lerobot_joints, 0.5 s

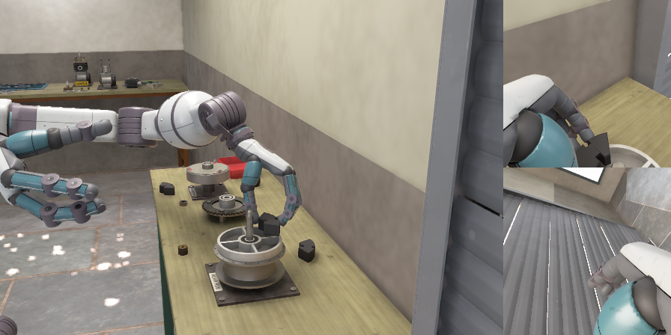R joints 58 40 21 143 6 -99 138, 617 -520 358, 99 -3 11, 1 -91 -41, 119, tips 21 -14 152, 30 130 154, 6 130 155. L joints 119 12 -71 76 63 -64 58, 893 -218 138, -10 -39 -92, -97 23 0, 34, tips 20 -30 153, 29 -88 155, 6 -80 153. Torso joints 274. Base. Camera 765 -1168 541, 9 95 -30, 100 -10 -1
{"right_j1.pos": 58.4, "right_j2.pos": 39.9, "right_j3.pos": 21.5, "right_j4.pos": 143.1, "right_j5.pos": 6.2, "right_j6.pos": -98.8, "right_j7.pos": 138.2, "right_grip.pos": 100, "right_thumb_x.pos": 21.3, "right_thumb_y.pos": -13.6, "right_thumb_z.pos": 151.9, "right_index_x.pos": 30.0, "right_index_y.pos": 129.6, "right_index_z.pos": 153.6, "right_middle_x.pos": 5.7, "right_middle_y.pos": 130.3, "right_middle_z.pos": 154.5, "left_j1.pos": 118.5, "left_j2.pos": 11.8, "left_j3.pos": -71.0, "left_j4.pos": 76.5, "left_j5.pos": 62.9, "left_j6.pos": -64.5, "left_j7.pos": 57.9, "left_grip.pos": 29, "left_thumb_x.pos": 20.5, "left_thumb_y.pos": -29.6, "left_thumb_z.pos": 152.9, "left_index_x.pos": 29.4, "left_index_y.pos": -88.1, "left_index_z.pos": 154.6, "left_middle_x.pos": 6.0, "left_middle_y.pos": -80.1, "left_middle_z.pos": 152.6, "t1.pos": 274.1, "forward.pos": 0.0, "left.pos": 0.0, "turn_left.pos": 0.0}

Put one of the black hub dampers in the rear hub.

{"right_j1.pos": 58.4, "right_j2.pos": 39.9, "right_j3.pos": 21.5, "right_j4.pos": 143.1, "right_j5.pos": 6.2, "right_j6.pos": -98.7, "right_j7.pos": 138.2, "right_grip.pos": 100, "right_thumb_x.pos": 21.2, "right_thumb_y.pos": -13.5, "right_thumb_z.pos": 151.9, "right_index_x.pos": 30.0, "right_index_y.pos": 129.5, "right_index_z.pos": 153.6, "right_middle_x.pos": 5.7, "right_middle_y.pos": 130.2, "right_middle_z.pos": 154.5, "left_j1.pos": 118.0, "left_j2.pos": 11.8, "left_j3.pos": -70.8, "left_j4.pos": 76.0, "left_j5.pos": 63.7, "left_j6.pos": -63.7, "left_j7.pos": 55.7, "left_grip.pos": 16, "left_thumb_x.pos": 23.5, "left_thumb_y.pos": -46.5, "left_thumb_z.pos": 149.0, "left_index_x.pos": 29.0, "left_index_y.pos": -72.3, "left_index_z.pos": 150.6, "left_middle_x.pos": 6.0, "left_middle_y.pos": -79.6, "left_middle_z.pos": 152.5, "t1.pos": 274.1, "forward.pos": 0.1, "left.pos": 0.1, "turn_left.pos": 0.0}
